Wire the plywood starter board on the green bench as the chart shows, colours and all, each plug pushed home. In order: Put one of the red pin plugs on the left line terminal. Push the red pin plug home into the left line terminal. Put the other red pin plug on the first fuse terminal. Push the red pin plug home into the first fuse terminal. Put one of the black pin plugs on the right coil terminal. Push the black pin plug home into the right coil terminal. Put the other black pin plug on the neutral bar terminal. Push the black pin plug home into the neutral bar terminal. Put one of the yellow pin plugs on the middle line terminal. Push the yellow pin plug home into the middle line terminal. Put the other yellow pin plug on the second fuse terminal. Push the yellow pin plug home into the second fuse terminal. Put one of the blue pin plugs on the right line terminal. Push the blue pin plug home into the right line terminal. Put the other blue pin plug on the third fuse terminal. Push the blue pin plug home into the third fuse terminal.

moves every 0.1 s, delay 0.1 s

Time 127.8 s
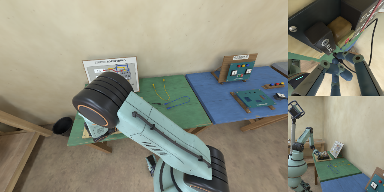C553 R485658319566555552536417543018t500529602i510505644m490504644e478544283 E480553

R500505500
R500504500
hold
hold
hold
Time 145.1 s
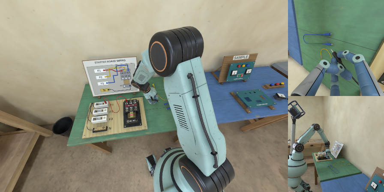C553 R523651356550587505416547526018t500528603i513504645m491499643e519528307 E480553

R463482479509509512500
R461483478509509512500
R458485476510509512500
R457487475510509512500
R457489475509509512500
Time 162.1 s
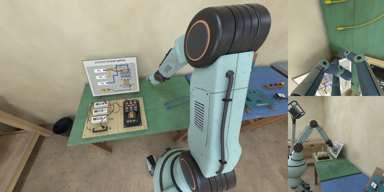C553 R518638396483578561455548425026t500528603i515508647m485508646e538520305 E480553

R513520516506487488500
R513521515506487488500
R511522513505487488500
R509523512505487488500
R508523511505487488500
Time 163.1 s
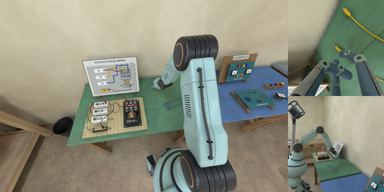C553 R527662408484574566515567428026t500528603i515508647m485508646e539538324 E480553

R500512501
R500504501499500500500
hold
R500500500500500500500
hold
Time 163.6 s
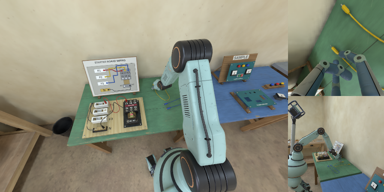C553 R527666409485574565517567427026t500528603i515508647m485508646e539543327 E480553

hold
R496504511500501500500
R492508522
R492511520500501500500
R495511513500502500500
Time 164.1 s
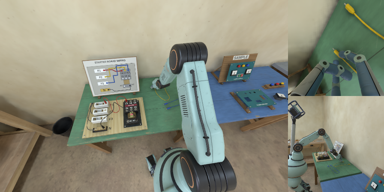C553 R525669415485574565516567427026t500528603i515508647m485508646e538546329 E480553

R498507506
hold
hold
hold
R500502500
R500504501
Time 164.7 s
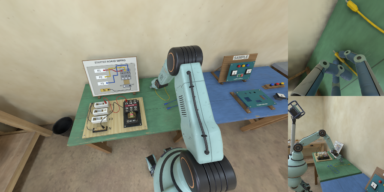C553 R524672417486574565515567427026t500528602i515508647m485508646e537550331 E480553

R500503501
R500502500
hold
Rt500500499
hold
Rt500500501
Rt500500501
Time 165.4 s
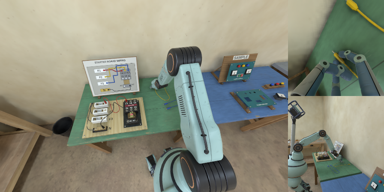C553 R524673417486574565515567427026t500528602i515508647m485508646e537551332 E480553

R500501500
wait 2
Rt500500499i499500500m503499500
Ri494497497m507496496
Ri493496497m507497497
Ri494497497m507496496
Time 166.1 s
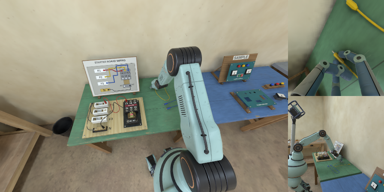C553 R524673417486574565515567427023t500528602i514508646m487507646e537551332 E480553

Rm507497497
Rm507498497
Rt500500499m507500497
Rm506501498
Rm505501498
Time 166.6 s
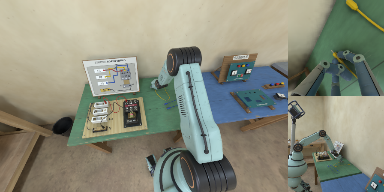C553 R524673417486574565515567427019t500528602i513506645m490504644e537551332 E480553

Ri494498497
hold
hold
R500498500t500499499
R500496500
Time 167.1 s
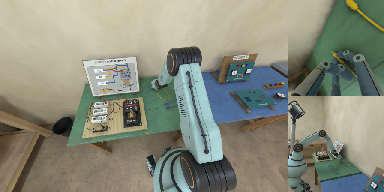C553 R524673417486574565515567427020t500528601i513506645m490504644e537551332 E480553

R500493500
R500491500i495499498
R500488500t500501501
R500487500
R501492500
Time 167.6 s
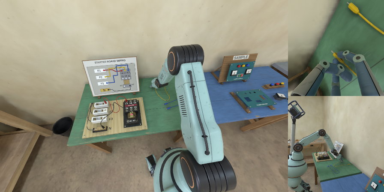C553 R524669417486574566515567427019t500528600i512505645m490505644e537548330 E480553

hold
hold
hold
Rt500499499i490496498m510495496
Ri484493490m515492490
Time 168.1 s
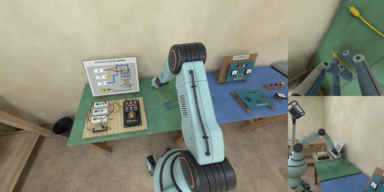C553 R524667417486574565515567427019t500528601i512505645m491504644e537547329 E480553

hold
Rm514496491
Rt500500501i487499493m514500493
Rt500501501m514501493
Rt500501502
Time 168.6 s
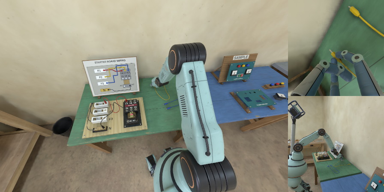C553 R524667417486574565515567427016t500528600i511501643m491499642e537547329 E480553

hold
hold
hold
hold
R499494498500504505500
R499489495500508510500
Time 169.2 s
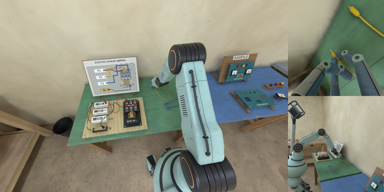C553 R524666417486574566511567427016t500529602i511501643m491500642e537546329 E480553

R499488493499510513500
R498489491498511514500
R498489489498511515500
R497490487498511515500
R496490485497511514500
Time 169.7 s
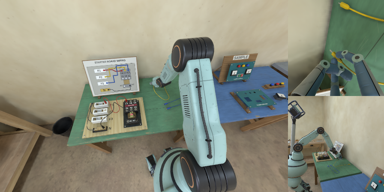C553 R523660412481572567482565426017t500529602i511501643m491500642e538541326 E480553

R496490484496511514500
R496490483495510515500
R495490482495510515500
R494490481495510515500
R494491480495509515500
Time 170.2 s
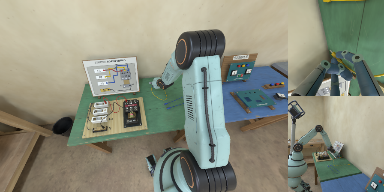C553 R520654403475571566451549428016t500529602i511501643m491500642e539534320 E480553

R493491479494509515500
R493491478493509515500
R492490478493509514500
R492491478493509514500
R491492478493509515500
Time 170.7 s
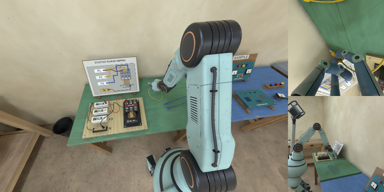C553 R516648389467570563426521436016t500528602i511501643m491500642e540526312 E480553

R490492478493508515500
R489493478492508514500
R489493478491508514500
R488493478491508515500
R488494479491507514500
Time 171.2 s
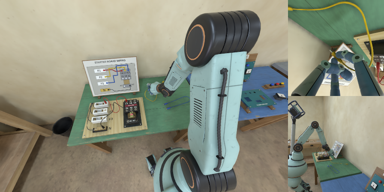C553 R510644378458569559415494447016t500529602i511501643m491500642e539522307 E480553

R487495480490507514500
R486495481490507514500
R486496482489507514500
R485496483489506514500
R484497484489506513500
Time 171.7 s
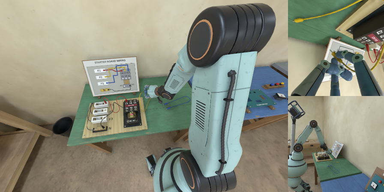C553 R503642368448568552414463464016t500529602i511501643m491500642e539519302 E480553

R483498486488506513500
R483498488487506513500
R482499489487505513500
R481500491487505513500
R480501493487505512500
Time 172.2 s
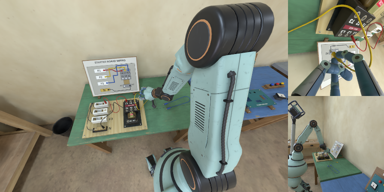C553 R493640360438565543424437486016t500529602i511501643m491500642e537518302 E480553

R479502495487505512500
R479503498486504511500
R478504500486504511500
R476505502486504510500
R477506504490501508500
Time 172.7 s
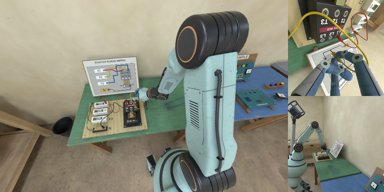C553 R479642358428561532440421514016t500528602i511501643m491500642e533523307 E480553

R481505506496499505500
R489503504
hold
R500500499500500500500
hold
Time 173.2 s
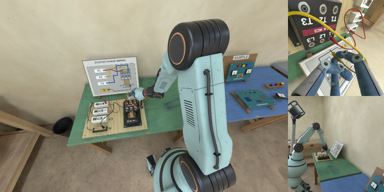C553 R474644360425559529443419516016t500529602i511501643m491500642e531526310 E480553

R500501500
R504506495
R508512489500500501500
R506515490
R502515496
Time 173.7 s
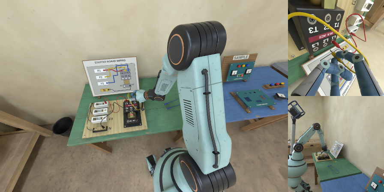C553 R476648357424558529444419516016t500528602i511501643m491500642e530528313 E480553

R499513500501500500500
R497510503
hold
R499501501
hold
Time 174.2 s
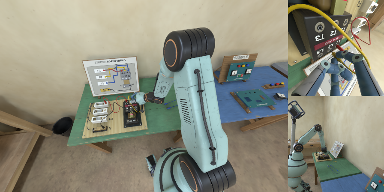C553 R475652357424558530444419516016t500529602i511501643m491500642e529532316 E480553

hold
hold
hold
hold
hold
hold
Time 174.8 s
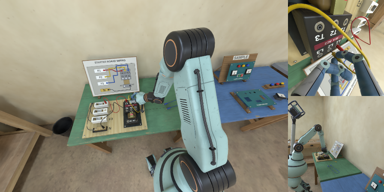C553 R475652357424558530444419516016t500528602i511501643m491500642e529532316 E480553

hold
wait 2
R499501502
R498503504
R497503504
R497502503
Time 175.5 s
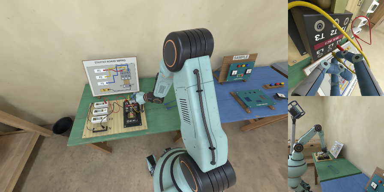C553 R475653358424558530444419516016t500529602i511501643m491500642e529533317 E480553

R499501501
R500501500
R501501499
R502501498
R501501499
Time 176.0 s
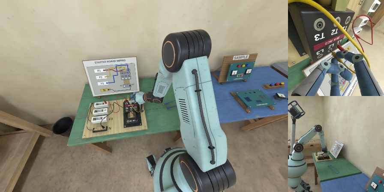C553 R474654359424558530444419516016t500528602i511501643m491500642e528533317 E480553

hold
hold
R500501500
hold
hold
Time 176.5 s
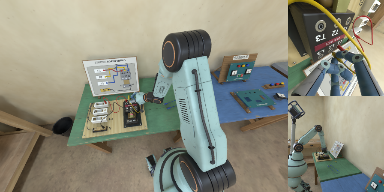C553 R475654358424558530444419516017t500529602i511502644m491501643e529534317 E480553

hold
R499502500
R499504500
R500506500
R500506500
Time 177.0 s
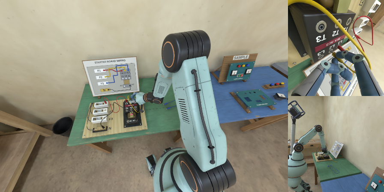C553 R474654358424558530444419516017t500528602i511503644m491501643e528534318 E480553

R500505500
R500504500
hold
hold
R499502501499500499500
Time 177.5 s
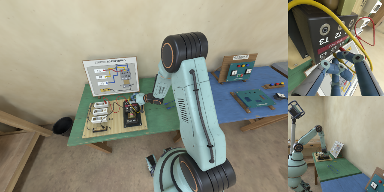C553 R475656358424558530444419515017t500529602i511504644m491503643e528535319 E480553

hold
hold
Ri504503499m496503499
Rt500500498i507504499m493504499
R499502500t500499498i507504499m493504499
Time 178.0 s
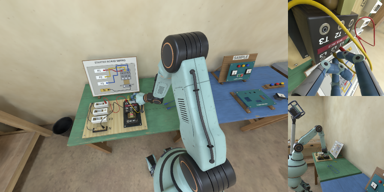C553 R475656358424559529444419516019t500528602i512505643m490504642e528535319 E480553

Ri508504498m492504498
Ri503502502m495503502
Ri499501503m499502504
Rt500500501i494498502m504499503
Rt500501501i496499502m504499502
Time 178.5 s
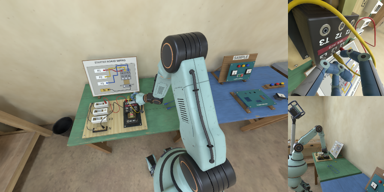C553 R474656358425559529443419516030t500527600i520510644m482509643e528535319 E480553

Rt500501502m502500502
hold
Ri499500501
hold
hold
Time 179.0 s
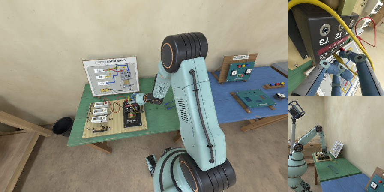C553 R474656358425559529443419516027t500529602i516509646m485509646e528535319 E480553

R500496500
R500492500
R500491499
R500492499
R500495500
